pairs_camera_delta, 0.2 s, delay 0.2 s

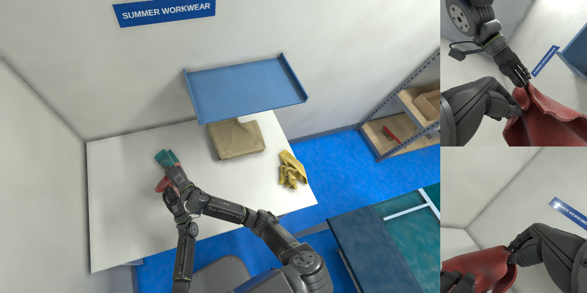R -214 115 959, -43 -6 90, -46 -84 -28, 3, tips 9 34 105, 18 48 107, 3 51 108, -11 40 102, -23 42 92. L -215 184 994, -51 -76 41, -4 49 87, 0, tips 11 -34 106, 15 -39 104, 3 -42 107, -10 -38 103, -24 -40 91. Base. Camera 1214, 6 -47 -88

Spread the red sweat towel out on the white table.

R: position x=-3 y=-1 z=+0 rotation rx=+0.6 ry=+0.2 rz=+1.4 grip=-3 thumb thumb_x=+6 thumb_y=+22 thumb_z=-9 index index_x=-1 index_y=-12 index_z=-5 middle middle_x=+1 middle_y=-10 middle_z=-4 ring ring_x=+0 ring_y=+0 ring_z=+0 little little_x=+0 little_y=+0 little_z=+0 | L: position x=-11 y=+4 z=-7 rotation rx=-3.2 ry=+4.8 rz=+8.3 grip=+1 thumb thumb_x=+4 thumb_y=-23 thumb_z=-9 index index_x=+2 index_y=+9 index_z=-4 middle middle_x=+1 middle_y=+7 middle_z=-4 ring ring_x=+0 ring_y=+0 ring_z=+0 little little_x=+0 little_y=+0 little_z=+0 | base forward=+0 left=+0 turn_left=+0.0
